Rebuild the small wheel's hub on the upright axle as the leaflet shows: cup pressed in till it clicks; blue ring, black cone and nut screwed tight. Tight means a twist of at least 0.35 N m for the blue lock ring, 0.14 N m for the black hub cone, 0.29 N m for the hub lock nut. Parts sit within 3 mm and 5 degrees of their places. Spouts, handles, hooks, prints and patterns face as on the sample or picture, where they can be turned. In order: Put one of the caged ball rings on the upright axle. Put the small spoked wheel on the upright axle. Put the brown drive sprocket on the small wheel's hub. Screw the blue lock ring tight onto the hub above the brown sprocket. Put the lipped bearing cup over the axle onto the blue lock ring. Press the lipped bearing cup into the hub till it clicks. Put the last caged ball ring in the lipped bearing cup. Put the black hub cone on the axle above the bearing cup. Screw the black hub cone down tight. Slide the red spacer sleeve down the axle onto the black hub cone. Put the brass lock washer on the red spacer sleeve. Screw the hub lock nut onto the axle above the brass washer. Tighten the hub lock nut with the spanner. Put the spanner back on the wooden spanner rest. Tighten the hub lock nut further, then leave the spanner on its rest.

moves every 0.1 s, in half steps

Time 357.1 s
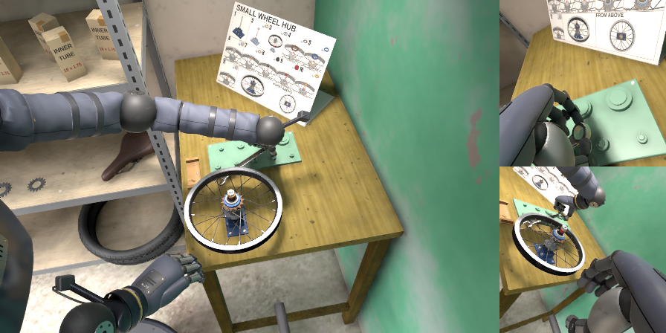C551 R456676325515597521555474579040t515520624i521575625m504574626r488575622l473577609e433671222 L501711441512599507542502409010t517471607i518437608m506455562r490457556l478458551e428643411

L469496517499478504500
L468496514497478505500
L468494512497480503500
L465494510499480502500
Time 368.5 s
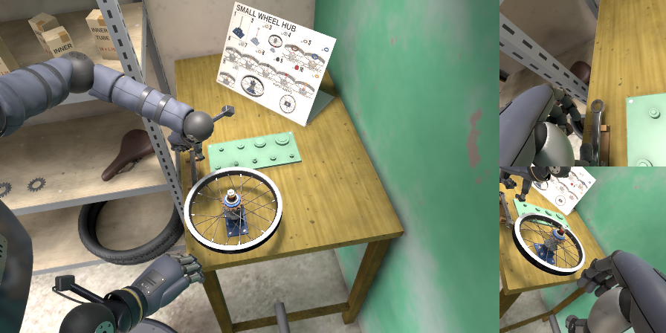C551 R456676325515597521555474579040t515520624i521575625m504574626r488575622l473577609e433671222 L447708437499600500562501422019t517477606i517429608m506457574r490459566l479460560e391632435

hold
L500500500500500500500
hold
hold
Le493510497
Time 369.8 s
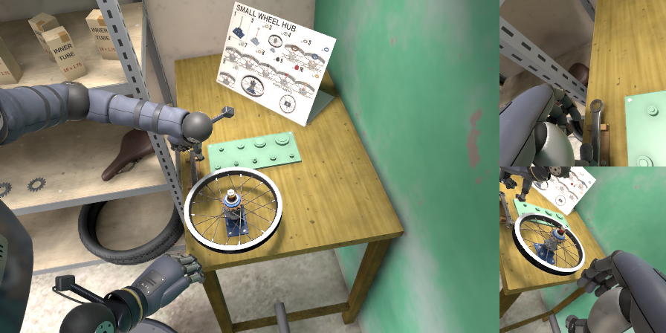C551 R456676325515597521555474579040t515520624i521575625m504574626r488575622l473577609e433671222 L447708436499600500561501421019t517477606i517429608m506457574r490459566l479460560e385648426

Le490544465
hold
Le498512490
hold
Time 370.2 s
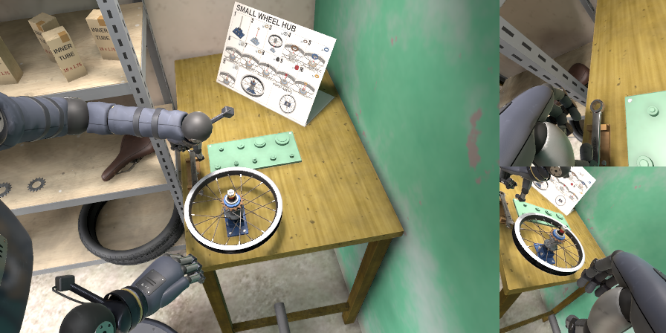C551 R456676325515597521555474579040t515520624i521575625m504574626r488575622l473577609e433671222 L447708436499600501561501421019t517477606i517429608m506457574r490459566l479460560e383655422

hold
hold
L500500498500510500500t500499500i500501500
L500500498500518500500t500496499i500504499m500500498r500500499l500500499
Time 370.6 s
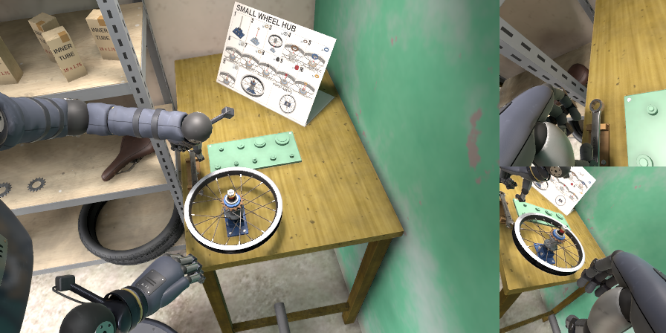C551 R456676325515597521555474579040t515520624i521575625m504574626r488575622l473577609e433671222 L447708436499600501559501419019t517477606i517429608m506457574r490459566l479460560e383654422

L499500496500526500500t500498500i500502500m500499500r500501500l500501500
L501498494500530500500t501495499i501505498m500500498r500500498l500500499
L501498494500532500500t500501501i500499501m500500501r500500501l500500501
L499500496500532500500
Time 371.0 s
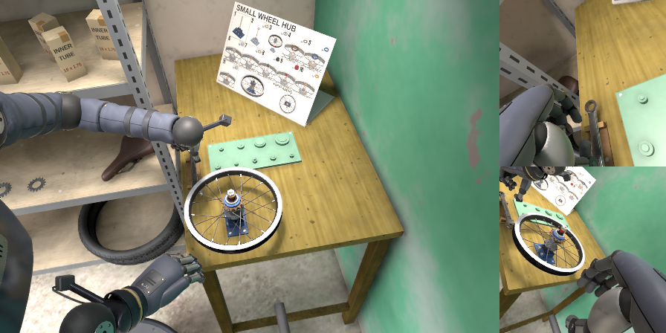C551 R456676325515597521555474579040t515520624i521575625m504574626r488575622l473577609e433671222 L447708435499600501540501408013t517473606i517433607m506456573r490460565l478461559e379651424

L499500496500532500500
L499498496500532500500i500499500
L501498496500532498500
L501498496500530498500
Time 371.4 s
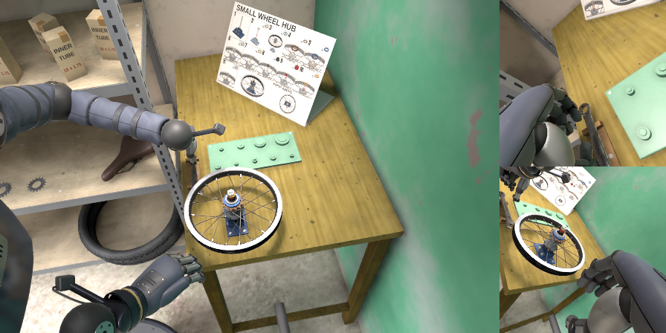C551 R456676325515597521555474579040t515520624i521575625m504574626r488575622l473577609e433671222 L447708434500600501517501401017t517475607i517430608m506456574r490460566l478461560e374646428

L499500496500526500500
L499500496500520500500
L500500498500512500500
hold
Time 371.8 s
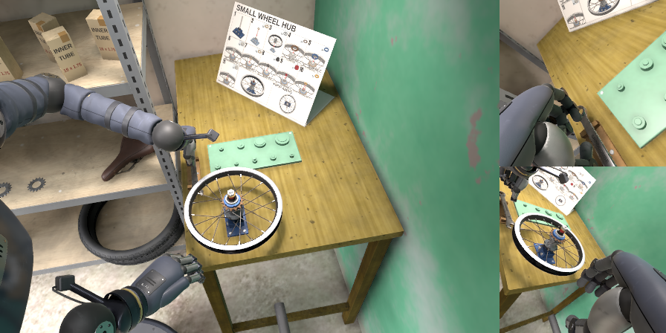C551 R456676325515597521555474579040t515520624i521575625m504574626r488575622l473577609e433671222 L447708434500600501501501400017t517475607i517430608m506456574r490460566l478461560e371642430

hold
hold
Le497508495
Le486532476
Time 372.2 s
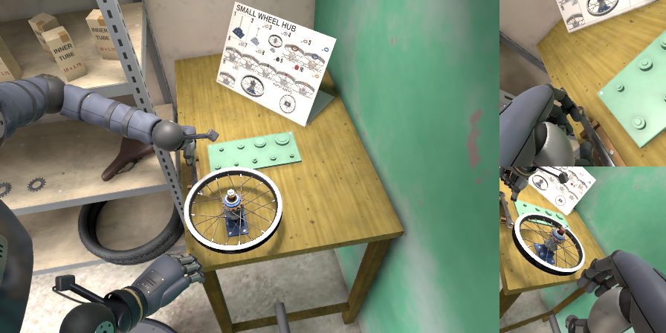C551 R456676325515597521555474579040t515520624i521575625m504574626r488575622l473577609e433671222 L447708434500600501501501400017t517475607i517430608m506456574r490460566l478461560e371643430

Le480554459
L500500498e480562449
Le485564442
L500500500e488564437
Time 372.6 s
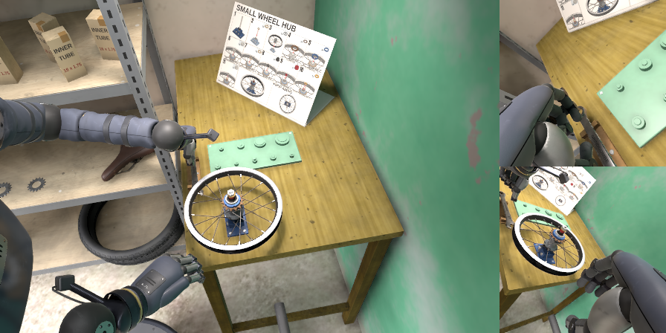C551 R456676325515597521555474579040t515520624i521575625m504574626r488575622l473577609e433671222 L447708434500600501501501400017t517475607i517430608m506456574r490460566l478461560e367656419

Le492562432
Le498558429
Le505554425
Le511552422
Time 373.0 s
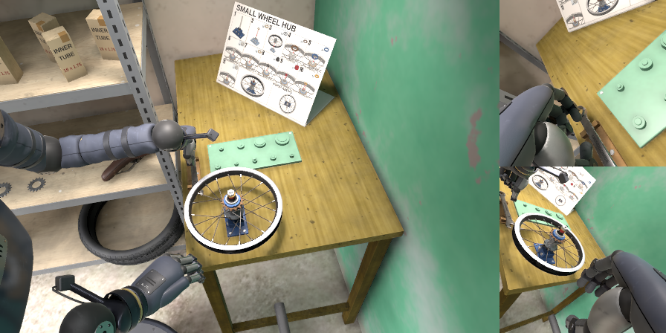C551 R456676325515597521555474579040t515520624i521575625m504574626r488575622l473577609e433671222 L447708434500600501501501400017t517475607i517430608m506456574r490460566l478461560e366669403

Le516548420
Le522542417
Le528536416
Le534530416
